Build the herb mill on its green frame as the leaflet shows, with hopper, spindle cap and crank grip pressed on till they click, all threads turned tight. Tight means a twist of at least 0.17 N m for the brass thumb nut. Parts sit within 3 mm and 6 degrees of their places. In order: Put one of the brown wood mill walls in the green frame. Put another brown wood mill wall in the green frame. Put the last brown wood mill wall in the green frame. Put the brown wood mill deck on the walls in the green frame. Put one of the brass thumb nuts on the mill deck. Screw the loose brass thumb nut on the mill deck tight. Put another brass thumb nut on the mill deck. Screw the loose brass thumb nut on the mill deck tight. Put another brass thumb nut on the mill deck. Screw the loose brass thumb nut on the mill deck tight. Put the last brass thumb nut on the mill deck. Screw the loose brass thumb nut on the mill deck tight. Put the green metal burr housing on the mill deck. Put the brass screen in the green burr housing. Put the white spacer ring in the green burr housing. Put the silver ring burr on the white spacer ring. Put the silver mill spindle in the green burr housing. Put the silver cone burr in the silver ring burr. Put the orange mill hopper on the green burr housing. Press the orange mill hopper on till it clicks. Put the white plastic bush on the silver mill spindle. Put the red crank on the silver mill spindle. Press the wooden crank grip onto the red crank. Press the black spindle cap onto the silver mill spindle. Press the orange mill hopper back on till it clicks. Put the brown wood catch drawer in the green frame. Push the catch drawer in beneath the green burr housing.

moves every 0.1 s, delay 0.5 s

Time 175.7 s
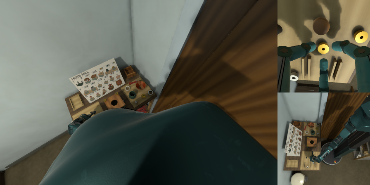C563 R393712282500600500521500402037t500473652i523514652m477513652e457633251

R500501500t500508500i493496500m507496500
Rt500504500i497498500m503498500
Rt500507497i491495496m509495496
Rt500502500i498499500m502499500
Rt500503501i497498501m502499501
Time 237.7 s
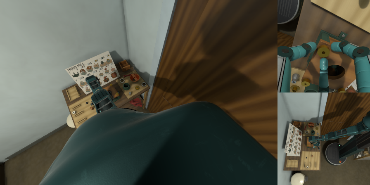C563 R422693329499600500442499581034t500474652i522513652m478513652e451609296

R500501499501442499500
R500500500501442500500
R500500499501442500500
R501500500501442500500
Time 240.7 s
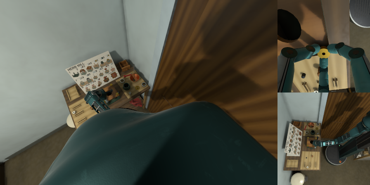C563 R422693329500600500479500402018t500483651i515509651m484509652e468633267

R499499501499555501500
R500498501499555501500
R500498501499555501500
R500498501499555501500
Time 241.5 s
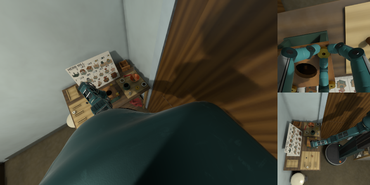C563 R422693328500600501402500519018t500483651i515508651m485509651e450615287

R500498501500556502500
R501499501500555502500
R501499501500555502500
R501498501500556502500
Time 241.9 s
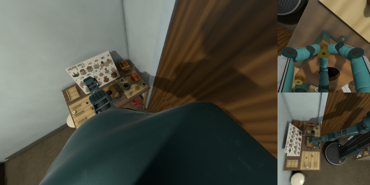C563 R422693328501600501443500582018t500483651i515508651m485509651e450608296

R501498501500556502500
R501498501501556502500
R501498501501556501500
R501498500501556501500
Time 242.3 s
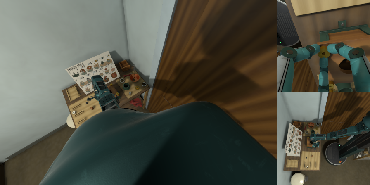C563 R422693328501600500526499597018t500483651i515508651m485509651e463620290

R501498500501556502500
R501498500501556502500
R501498500501554501500
R500498500502546501500
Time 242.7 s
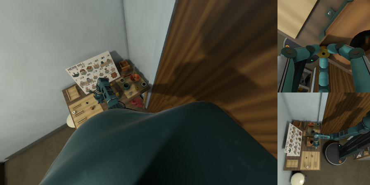C563 R422693328501600500581499559018t500483651i515508651m485509651e470628282

R500498500502535501500
R500498500502520501500
R500498501501507501500
hold
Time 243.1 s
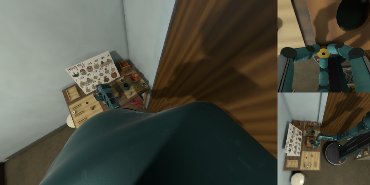C563 R422693328501600499599499485018t500483651i514508651m485509651e476634271

hold
Ri472483479
Ri472482479
R500497501i472482479
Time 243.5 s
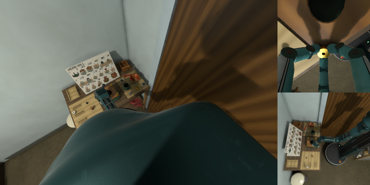C563 R422693329500600500579500438018t500483651i514508651m485509651e476636265

R500496501i472482479
Ri472482479
Ri472482479m527483480
Ri472482479m528483480
Ri472482479m527483480
Rt500512494i485490491m515491491
Rt500499500i499500500m501500500
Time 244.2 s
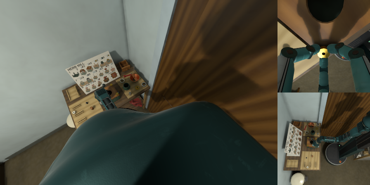C563 R422693329500600500579500439018t500483651i514508651m485509651e476636265

R500496501500499500500i501500500m499500500
R500497500500498500500t500499500i501501500
R501499500500493500500t500498500i501501499m500500499
R501500499500484500500t500497500i502501499m500500499
R501501499500471499500t500495500i505503500m497502499
R501501500500456499500t500495501m496502500
R500500500499446500500
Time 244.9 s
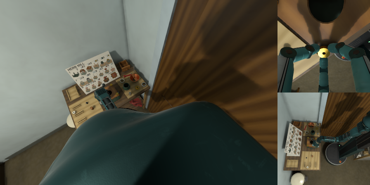C563 R422692329499600500580501439022t500482651i516509652m482511653e476636265

R500500501499442500500
R500500501500442500500t500499500
R500500500500442500500
R499500500499442500500
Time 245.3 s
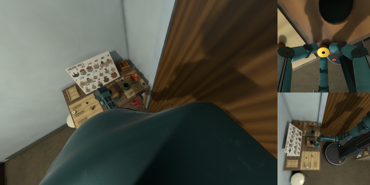C563 R422692329500600501594500465029t500477651i520511652m480512652e476636267

R499500500499441499500
R500499500500441499500
R500499499500442500500
R500499500500442500500
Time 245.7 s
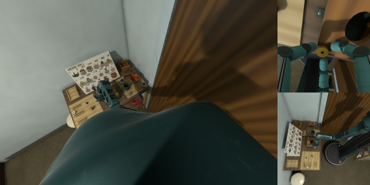C563 R422692329500600501590500543034t500475652i522513652m478513652e472631278

R499499500500442499500
R499499499500442499500
R499500499500442499500
R500500499500441499500
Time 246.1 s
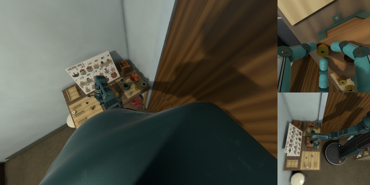C563 R422692329500600501529499596034t500475652i522513652m478513652e464621290

R499500500501441499500
R499500499501442500500
R500500499501442500500
R500500499501442500500
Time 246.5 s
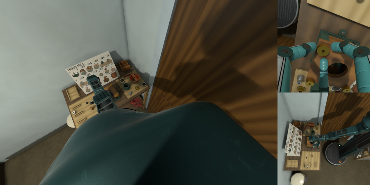C563 R422692329499600500451499587034t500475652i522513652m478513652e453610296

R500501500501442499500
R500501500501442499500
R501500499501442500500
R501500499501442500500
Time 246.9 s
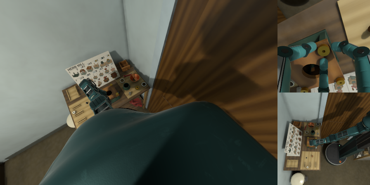C563 R422692329499600500403499523034t500475652i522513652m478513652e449613290

R501500499501442500500
R500500500500442500500
R500500500500442500500
R500501500501447501500
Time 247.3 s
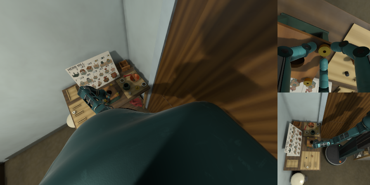C563 R422692329500600500417500444034t500475652i522513652m478513652e455624277

R500501500501456501500
R500500500500467501500
R500500500500478501500
R501500500500488501500
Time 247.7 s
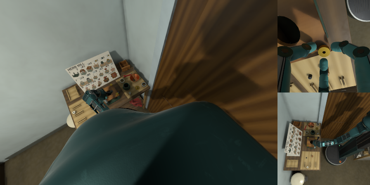C563 R422692329500600500484500401034t500475652i522513652m478513652e466633268

R501500500500495500500
R500500500
hold
hold
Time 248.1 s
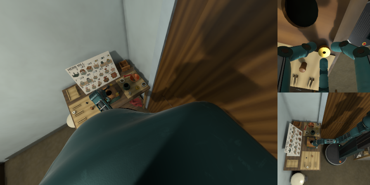C563 R422692329500600500543501410034t500475652i522513652m478513652e474636264

hold
hold
R500501499
R500502499
hold
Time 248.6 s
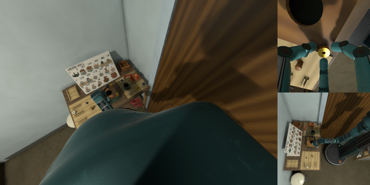C563 R422692329500600500547501412034t500475652i522513652m478513652e475636264

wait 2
R500500500500501500500t500505500i496498500m504497500
R500501500500502500500t500510500i492495500m509495500
R500501500500503500500t500506498i493496497m508496497
R500501500500506500500t500501500i499500500m501500500
R500500500500513500500t500504498i495497498m506497497
R500500500500522500500t500515494i483490492m518490491
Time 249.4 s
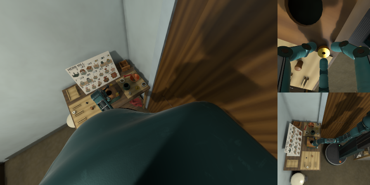C563 R422693329500600500547501412034t500475652i522513652m478513652e475636264

R500500500499536500500t500523488i473484481m528484481
R500500500499547500500i474485482
R500500500500554500500t500518491i479488486m522487486
R499499500500555500500t500520489i476486484m525485483
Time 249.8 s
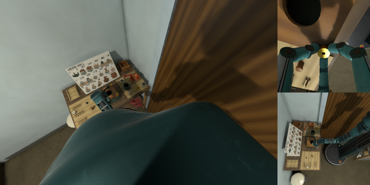C563 R422693329500600500541501409023t500481652i517510652m482510652e474636264

R499499500500555500500t500522488i473485482m528484481
R499499501500555500500t500523487i472484480m529483479
R499499501500555500500
R499499501499555500500
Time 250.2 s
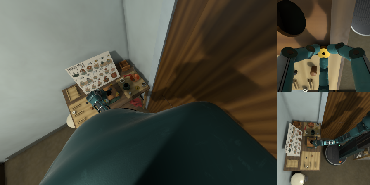C563 R422693329499600500488500401018t500483651i515508651m484509651e468634267

R499499501499555500500
R500499501499555500500
R500499501499555501500
R500499501499555501500
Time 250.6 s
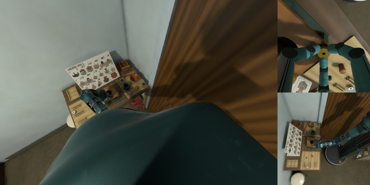C563 R422693329499600501422500437018t500483651i515508651m485509651e457626275

R500499501499556501500
R500499501500556501500
R500499501500555501500
R500499501499555502500
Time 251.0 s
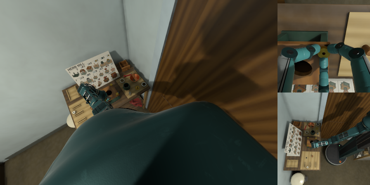C563 R422693329500600501400500500018t500483651i515508651m485509651e451618284

R500499502499556502500
R501499502500556502500
R501499501500556502500
R501499501500556502500
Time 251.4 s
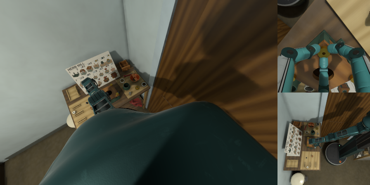C563 R422693328501600501435500576018t500483651i515509651m485509651e450608296

R501499501500556502500
R501499501501556501500
R501499501501556501500
R501499501501556502500
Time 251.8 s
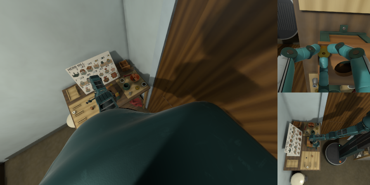C563 R422693328501600500507500600018t500483651i515509651m485509651e460617293

R501499501501556502500
R501499500501556501500
R501499500501556501500
R501499500501554501500m528484480
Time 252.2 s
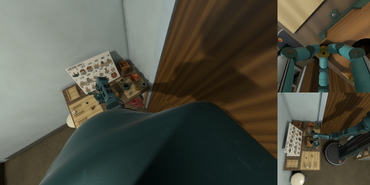C563 R422693328501600500575499566018t500483651i515509651m485509651e470628283

R501499500501546501500
R500498500502535501500
R500498500502520501500
hold
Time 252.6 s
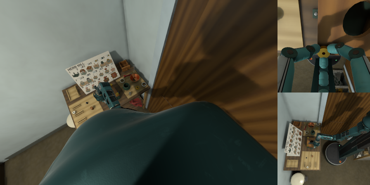C563 R422693329501600499600499505018t500483651i515508651m485509651e474633274

hold
Rt500518490i478487485m522487486
Rt500516491i480488487m520489488
hold
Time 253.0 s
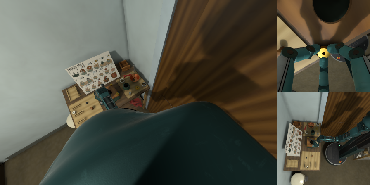C563 R422693329500600499583499444018t500483651i515508651m485509651e476636266

hold
R500497500
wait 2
Rt500514493i483490490m517490490
R500497500500499500500t500505498i494496497m506497497
R500497500500498500500t500499500i501500500m499500500
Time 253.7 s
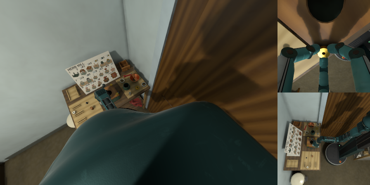C563 R422693329500600500579501439018t500483651i515509651m485509652e476636265

R501497500500496500500t500499500
R501497500500489500500t500498500i501501500m499501500
R501499500500479500500t500498499i501501499m499501499
R500500500500463500500t500496500i504502500m497502500
R500501500500450499500t500496500i504503500m496502500
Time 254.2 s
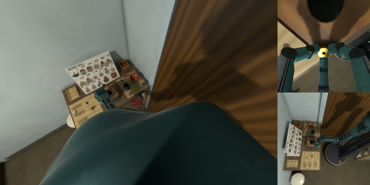C563 R422693329500600500580500440021t500482652i516509652m483510652e476636265

R500500501500443500500t500496501i504502501
R500500501500442500500
R500500501500442500500
R500500500499442500500
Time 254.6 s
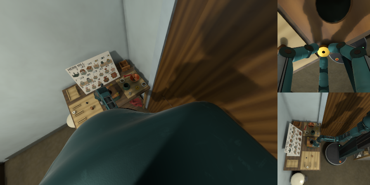C563 R422692329500600501590500457025t500479651i517510651m482511652e476636267

R500500500499442499500
R500499500500441499500
R499499500500441499500
R499500500500442500500
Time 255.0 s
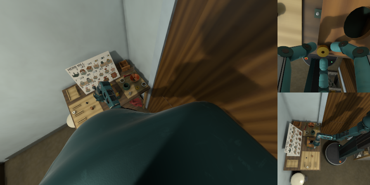C563 R422692329500600501590500544033t500475652i521512652m478513652e472630279

R499500500500442499500
R500499499500442499500
R499498499500442499500
R500500499500442499500
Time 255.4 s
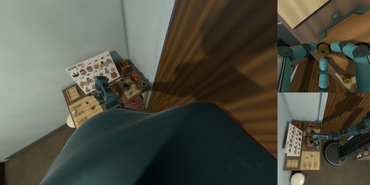C563 R422692329500600501529499596034t500475652i522512652m478513652e462620291

R499500500500442499500
R500500500500442500500
R500500500501442500500
R500501499501442500500
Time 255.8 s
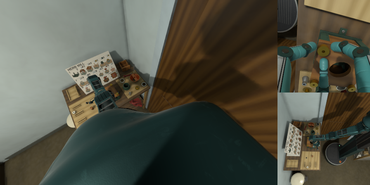C563 R422692329499600501459499591034t500475652i522512652m478513652e454611295

R499500499501441500500
R500500499501442500500
R501500500501442500500
R500501500501442500500
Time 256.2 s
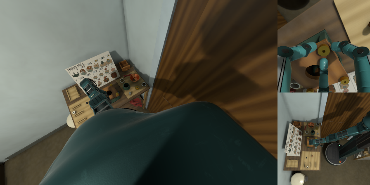C563 R422692329499600500403499523034t500475652i522512652m478513652e450614288

R500500500501442500500
R501500499501442500500
R501500499501442500500
R501501499501443501500
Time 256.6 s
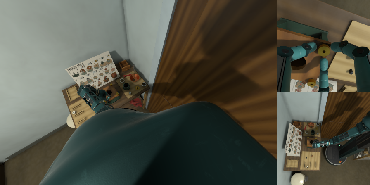C563 R422692329499600499412499453034t500475652i522512652m478513652e454623279

R500500500501451501500
R500500501501461501500
R500500501500473500500
R500501500500483500500
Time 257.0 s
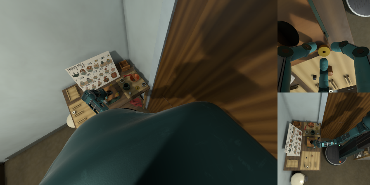C563 R422692329500600500474500403034t500475652i522512652m478513652e465632269

R500501500500492500500
hold
hold
hold
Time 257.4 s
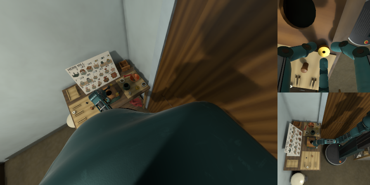C563 R422692329500600501541501409034t500475652i522512652m478513652e474636264

hold
hold
R500501499
hold
hold
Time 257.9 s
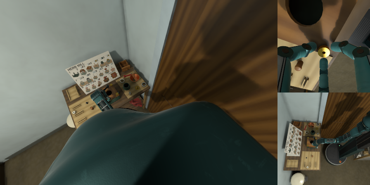C563 R422692329500600501547501412034t500475652i522512652m478513652e475636264

hold
R500501500500501500500t500505500i496498500m504498500
R500502501500502500500m508495500
R500502500500503500500t500505500i496498500m503498500
R500501500500505500500t500505500i496498500m504498500
R500500500500513500500t500504500i496498500m499500500
R500500500499522500500t500504498i495497497m506497497
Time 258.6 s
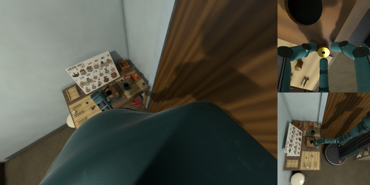C563 R422693329500600501547501412033t500475652i521512652m478513652e475636264

R500501500499536500500t500510494i487493492m515492492
R500500500500547500500t500515491i481489487m521488487
R500500500500554500500t500517491i480488487m522487486
R499499500500555500500t500519490i477487485m525485484
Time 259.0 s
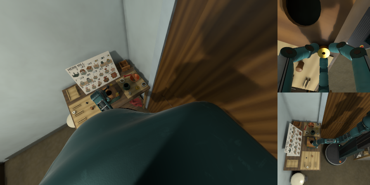C563 R422693329500600501543501410023t500481653i517510652m483510652e474636264

R499499500500555500500t500521488i474485482m528484481
R500499500500555500500t500522487i473484481m529483480
R500499500500555500500
R499499501499555500500
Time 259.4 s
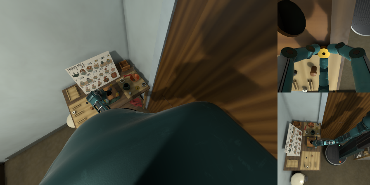C563 R422693329500600500489500401019t500483651i515509651m484509651e468634267

R499499501499555500500
R500499501499555500500
R500499501500555500500
R500499501500555500500
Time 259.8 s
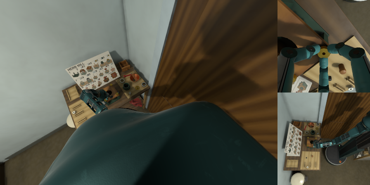C563 R422694329499600501422500437018t500483651i515509651m485509651e457626275

R500499501499555501500
R500498501499555501500
R500498501500555501500
R500499501500556501500
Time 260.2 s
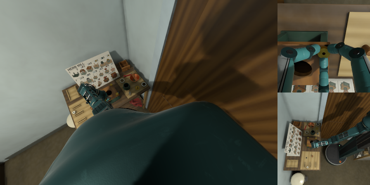C563 R422694329500600501400500500018t500483651i515509651m485509651e450618284

R500499501500556502500
R500499501500555502500
R500499501500555502500
R500499501500556502500
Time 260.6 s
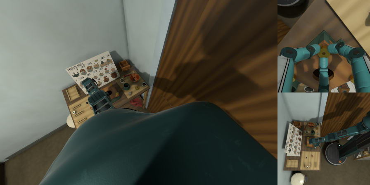C563 R422694328500600501428500570018t500483651i515509651m485509651e449607295

R500499501500556502500
R501499501501556501500
R501499501501556501500
R501498501501556501500
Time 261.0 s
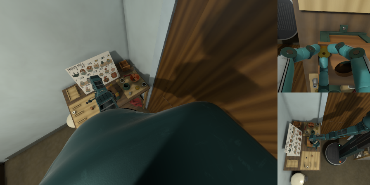C563 R422694328501600500507500600018t500483651i515509651m485509651e460617293

R501498501501556502500
R501499501501555501500
R501498500502556501500
R501498500502554501500
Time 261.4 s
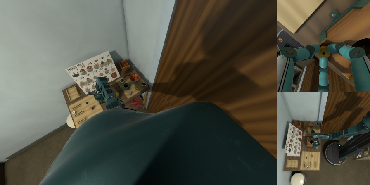C563 R422694328501600500568500573018t500483651i515509651m485509651e468625286

R500498500502546501500
R500498501502534501500
R500498501502519501500
hold
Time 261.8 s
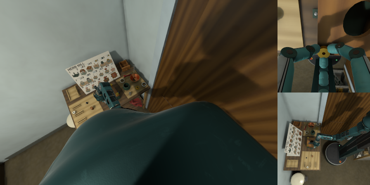C563 R422694328501600499600499505018t500483651i515509651m485509651e474633274

Rt500517492i479488487m523487485
R500498501501500500500t500515493i481489489m521488487
hold
Rt500512495i485491492m516490491
